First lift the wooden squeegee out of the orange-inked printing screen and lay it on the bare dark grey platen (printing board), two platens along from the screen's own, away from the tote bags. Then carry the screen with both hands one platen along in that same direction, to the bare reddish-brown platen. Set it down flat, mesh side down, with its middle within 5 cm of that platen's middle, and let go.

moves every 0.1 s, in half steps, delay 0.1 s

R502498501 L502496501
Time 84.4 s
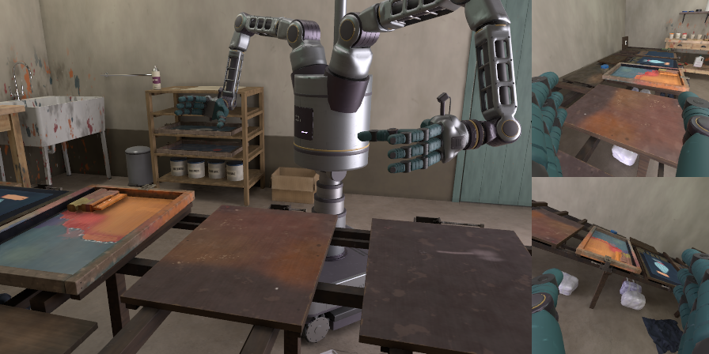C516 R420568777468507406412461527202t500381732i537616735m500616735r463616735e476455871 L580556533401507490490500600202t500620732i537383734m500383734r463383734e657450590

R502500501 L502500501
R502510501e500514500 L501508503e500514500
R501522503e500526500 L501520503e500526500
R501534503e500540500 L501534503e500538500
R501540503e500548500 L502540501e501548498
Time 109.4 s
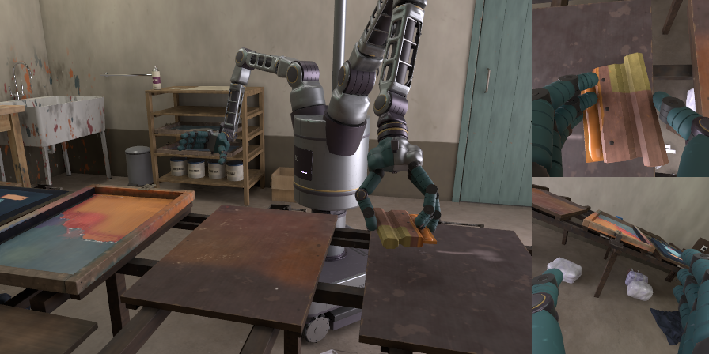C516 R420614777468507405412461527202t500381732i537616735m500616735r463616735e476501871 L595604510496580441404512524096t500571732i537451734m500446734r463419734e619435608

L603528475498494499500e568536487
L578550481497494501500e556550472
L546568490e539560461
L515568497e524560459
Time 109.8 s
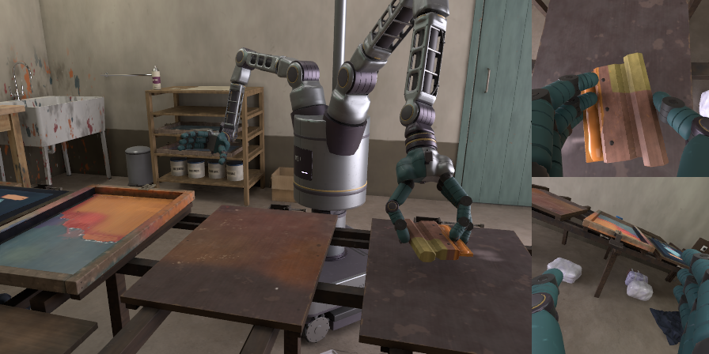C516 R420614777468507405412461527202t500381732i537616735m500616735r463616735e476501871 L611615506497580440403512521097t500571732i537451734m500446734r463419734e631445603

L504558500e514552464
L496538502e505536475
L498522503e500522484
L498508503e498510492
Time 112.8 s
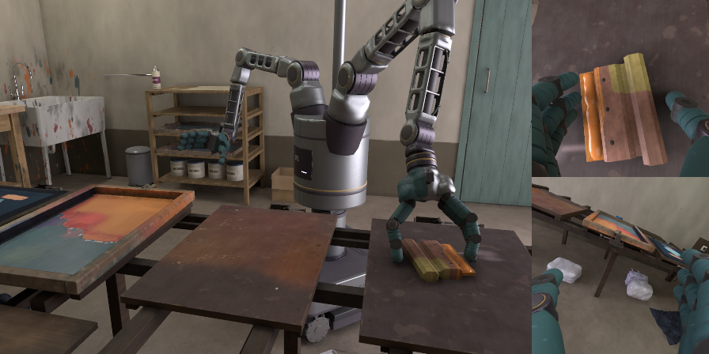C516 R420614777468507406412461527202t500381732i537616735m500616735r463616735e476501871 L612624505498579439403513520155t500599731i537416735m500416734r463404735e634453598

R485488482505502496500t500511500i500488500m500488500r500488500 L498464503t500504499r500499500
R474482469509504493500t500511500i500489500m500489500r500489500 L495432501t500494501r500501500
R468478460511504493500t500508499i500489499m500489499r500489499 L486410501500502500500t500490502r500503500
R459470448514504492500t500507499i500489499m500489499r500489499 L459410495t500490502r500504500
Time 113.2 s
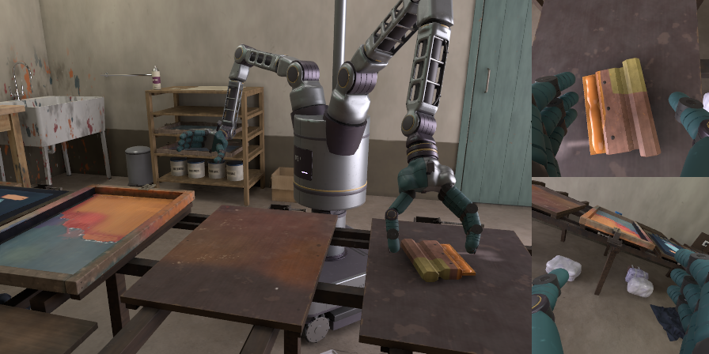C516 R415612771466513407411463527179t500394732i537601735m500601735r463601735e474495868 L610612506497580439403512520158t500598731i537411735m500412735r463404735e631443605

R453468442515504490500t500506500i500489500m500489500r500489500 L426428491501504503500t500494501i500502500m500503500r500502500
R450468436516504489500t500507500i500488500m500488500r500488500 L400454488t500491500i500508500m500509500r500506500
R451468434518506490500t500508500i500487500m500487500r500487500 L389474488499504502500t500490500i500511500m500512500r500511500
R450468436518506490500t500509500i500488500m500488500r500488500 L384486488497504501500t500491500i500512500m500512500r500512500
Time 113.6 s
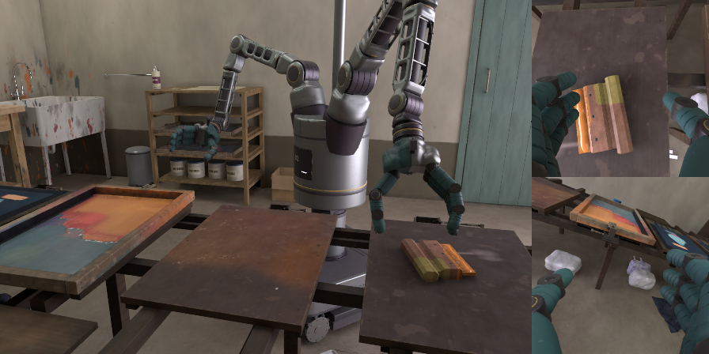C516 R405607758465526410409467526155t500402732i537586734m500586734r463586734e469481859 L591602504494580440403510523141t500588732i537418735m500419734r463411735e619436607

R450466436516506489500t500509499i500488500m500488500r500488500 L386488489499504502500t500493500i500512500m500512500r500512500
R450468436515506490500t500509499i500488500m500488500r500488500 L386486489498504503500t500494500i500512500m500512500r500512500
R448470435517506491500t500510500i500488500m500488500r500488500 L385484490498504503500t500494500i500512500m500512500r500512500
R448470435517506491500t500511500i500488500m500488500r500488500 L387486491498504503500t500492500i500512500m500512500r500512500
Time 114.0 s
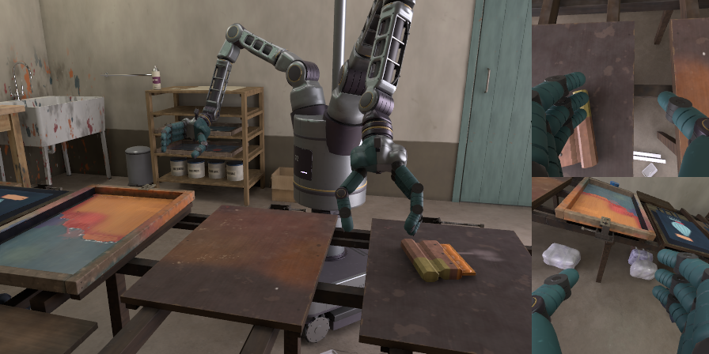C516 R394602744464538415408472526130t500413732i537571734m500571734r463571734e465469848 L567600501491579439404509525119t500581732i537432735m500434734r463426735e606436604

R448470435515506490500t500512500i500488500m500488500r500488500 L386486489499506502500t500491500i500512500m500512500r500512500
R448472435515506490500t500512500i500488500m500488500r500488500 L386488489498506503500t500490500i500512500m500512500r500512500e444514485
R446474434514506492500t500512500i500488500m500488500r500488500 L386490493t500490500i500512500m500512500r500512500e446516485
R446474434514506492500t500511500i500488500m500488500r500488500 L386490496498504503500t500489500i500505500m500505500r500512500
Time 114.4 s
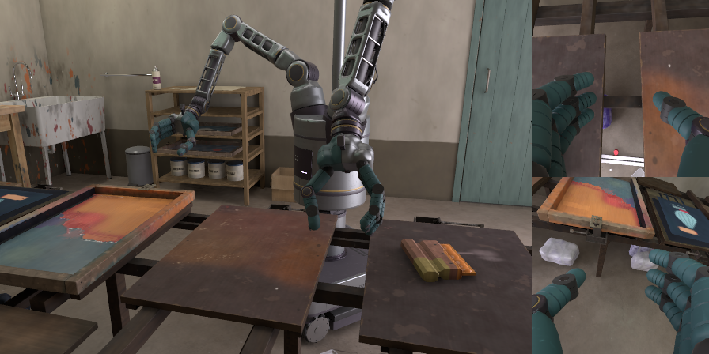C516 R383597730465550421407476526102t500426732i537557734m500557734r463557734e462460836 L543598498488578439404507528094t500571732i537447735m500448734r463440735e594438602

R445476435512506491500t500512500i500490500m500490500r500490500 L384492499498504503500t500488500i500505500m500505500r500512500
R446478434511506493500t500512500i500495500m500495500r500495500 L386492500498504503500t500488500i500504500r500505500
R446480434511508493500t500512500i500497500m500497500r500497500 L385494502498506503500t500488500r500505500
R446482434511508493500t500512500 L386494505496506502500t500499500i500501500m500501500r500501500
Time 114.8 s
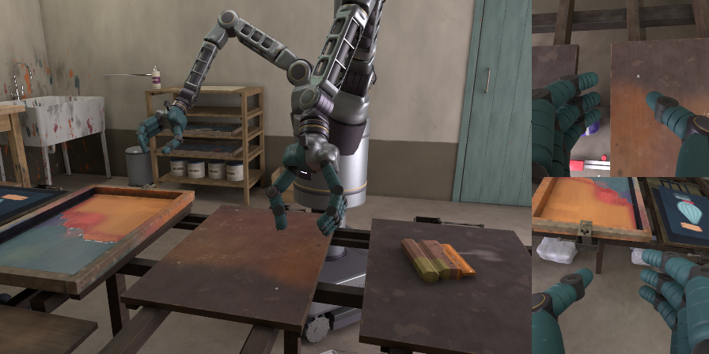C516 R372594716466558426406481528080t500439732i537548735m500548735r463548735e457456822 L519597498485578439405506530077t500557732i537452735m500452734r463450735e581442600

R446482434511506493500t500501500i500499500m500499500r500499500 L385498507497506505500t500495499i500504499m500504499r500505499
R445486435510506494500t500504499i500496499m500496499r500496499 L385498507t500497500i500501500m500501500r500502500
R445486433509506496500t500502500i500499500m500499500r500499500 L388500506497504505500t500495500
R445490433509508496500t500505500 L385500511t500495500e442538489
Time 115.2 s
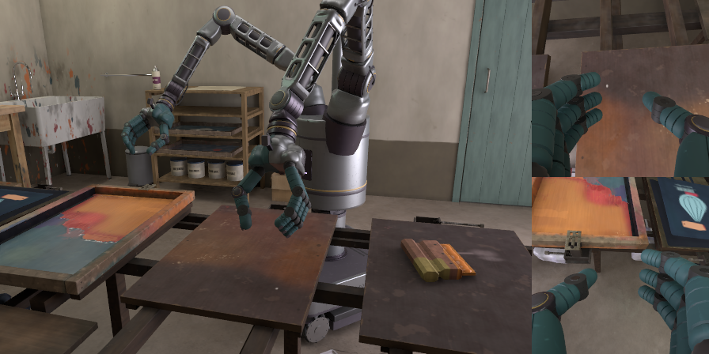C516 R360592702467565432406484530072t500445732i537545734m500545734r463545734e452453805 L495598499482577439406504533071t500553732i537454735m500454734r463453734e568447599

R446492431508508495500t500505500 L385500511495506504500t500495499i500502500m500502500r500503500e443540490
R446498434506508497500t500501500 L386502512t500489498i500506499m500505499r500506499e439540494
R445502435504508498500t500507499i500497500m500497500r500497500 L386502512497506505500t500499500i500499500m500499500r500499500
R445506435503508499500t500502500i500501500m500501500r500501500 L385502514497506505500r500498500
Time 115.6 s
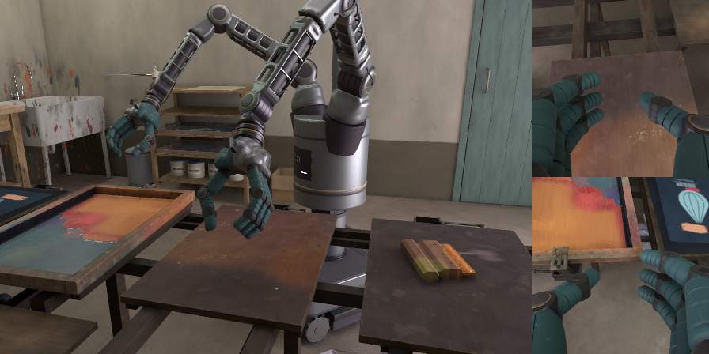C516 R349593688467569436407487534069t500449732i537546734m500546734r463546734e447455785 L470599501479575438407503536061t500546731i537457734m500456734r463456734e556454598

R445510435501508498500i500501500m500501500r500501500 L389504516497506505500
R447514436500506500500 L386504516497506505500
R447514436500506500500 L387504515
R447516436500508500500 L386504516495504504500
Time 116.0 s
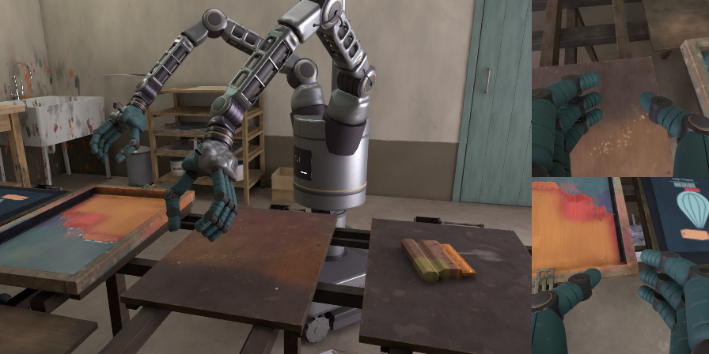C516 R337596674467571437408490537067t500451732i537546734m500546734r463546734e443462768 L446601504475575438408502538067t500549732i537453735m500453734r463454734e543463598

R447514436498508499500 L387506519497506505500
R446516438497508501500 L389506519497506505500
R447516436499508502500 L388506517497506505500
R451520437499508502500 L387506519494506506500
